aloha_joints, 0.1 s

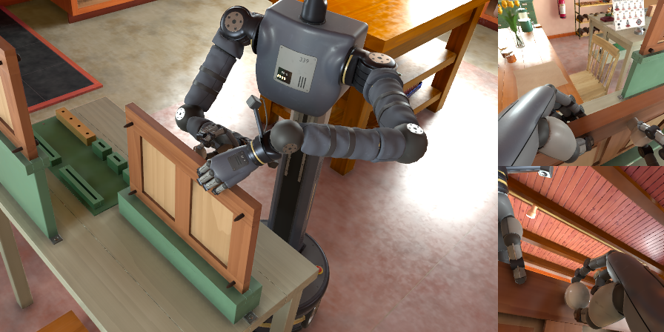R joints 36 11 -68 102 -87 -89 92, 554 -40 368, 97 -24 -2, -5 -26 96, 16, tips 2 25 125, 27 67 125, 6 45 69, -10 42 62, -22 41 56. L joints 92 36 -82 84 101 -51 36, 618 33 381, -21 -54 -82, -93 36 0, 19, tips 15 -30 124, 21 -64 125, 4 -63 125, -12 -63 121, -28 -61 110. Torso joints 836. Base. Camera 1399 510 1194, -69 -33 -65, -51 86 10
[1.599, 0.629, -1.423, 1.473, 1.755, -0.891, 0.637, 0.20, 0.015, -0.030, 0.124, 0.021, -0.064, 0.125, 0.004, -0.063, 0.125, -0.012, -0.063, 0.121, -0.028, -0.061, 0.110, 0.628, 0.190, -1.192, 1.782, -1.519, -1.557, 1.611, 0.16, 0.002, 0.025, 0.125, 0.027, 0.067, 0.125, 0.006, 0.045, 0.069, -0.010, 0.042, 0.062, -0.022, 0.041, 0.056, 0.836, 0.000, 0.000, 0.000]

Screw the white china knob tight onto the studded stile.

[1.600, 0.629, -1.423, 1.473, 1.755, -0.891, 0.638, 0.05, 0.018, -0.050, 0.117, 0.020, -0.051, 0.121, 0.004, -0.057, 0.122, -0.012, -0.062, 0.121, -0.028, -0.061, 0.110, 0.627, 0.189, -1.192, 1.781, -1.518, -1.558, 1.611, 0.04, 0.016, 0.037, 0.122, 0.019, 0.056, 0.121, 0.006, 0.045, 0.069, -0.010, 0.042, 0.062, -0.021, 0.041, 0.056, 0.836, 0.000, 0.000, 0.000]
